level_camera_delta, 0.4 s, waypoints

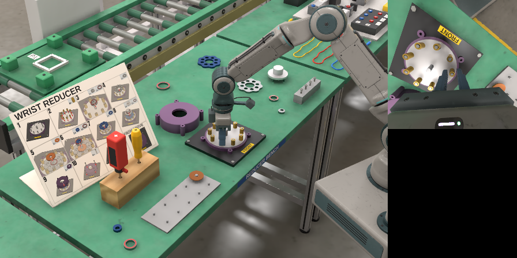R 87 1102 1444, 0 100 0, 1 0 -100, 23. Base. Camera 1152, 0 59 81, 100 0 0

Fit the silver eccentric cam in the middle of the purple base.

R502485502500500500519 B500500500
